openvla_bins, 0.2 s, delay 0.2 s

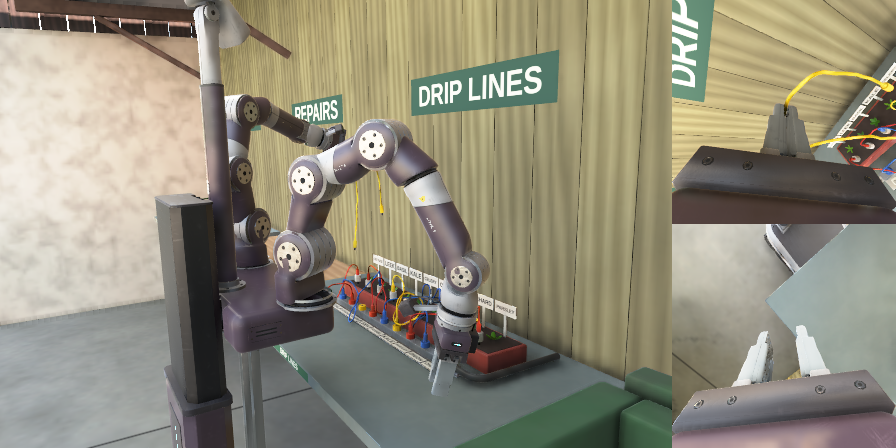R 191 294 931, -16 95 28, 5 -27 96, 32. L 77 -240 1661, 85 22 47, -16 97 -16, 4. Base. Camera 636, -4 -98 -17

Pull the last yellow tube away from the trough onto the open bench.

128 128 128 128 128 128 87 128 128 128 128 128 128 1 101 104 128
